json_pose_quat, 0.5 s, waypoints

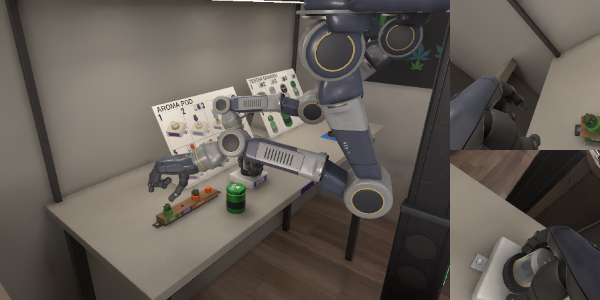R 441 -32 48, 0 0 -100, -99 10 0, 66, tips 15 6 124, 21 87 126, 4 87 125, -12 87 122, -27 89 109. L 421 362 131, 29 28 -91, -78 -49 -40, 25, tips 15 -19 124, 15 -75 126, 6 -44 74, -10 -40 66, -21 -39 60. Base. Camera -186 794 550, 62 -69 -39, -75 -67 -1
{"right": {"position": [0.441, -0.032, 0.048], "rotation": [0.001, 0.670, -0.742, 0.000], "gripper": 0.066, "thumb": [0.015, 0.006, 0.124], "index": [0.021, 0.087, 0.126], "middle": [0.004, 0.087, 0.125], "ring": [-0.012, 0.087, 0.122], "little": [-0.027, 0.089, 0.109]}, "left": {"position": [0.421, 0.362, 0.131], "rotation": [0.197, -0.860, 0.466, -0.061], "gripper": 0.025, "thumb": [0.015, -0.019, 0.124], "index": [0.015, -0.075, 0.126], "middle": [0.006, -0.044, 0.074], "ring": [-0.010, -0.040, 0.066], "little": [-0.021, -0.039, 0.060]}, "base": [0.000, 0.000, 0.000]}

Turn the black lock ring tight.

{"right": {"position": [0.442, -0.031, 0.046], "rotation": [0.002, 0.642, -0.767, 0.000], "gripper": 0.051, "thumb": [0.015, 0.015, 0.124], "index": [0.021, 0.080, 0.126], "middle": [0.004, 0.079, 0.125], "ring": [-0.012, 0.079, 0.122], "little": [-0.027, 0.082, 0.109]}, "left": {"position": [0.421, 0.363, 0.131], "index": [0.015, -0.074, 0.126], "middle": [0.006, -0.044, 0.073], "ring": [-0.010, -0.040, 0.065]}}
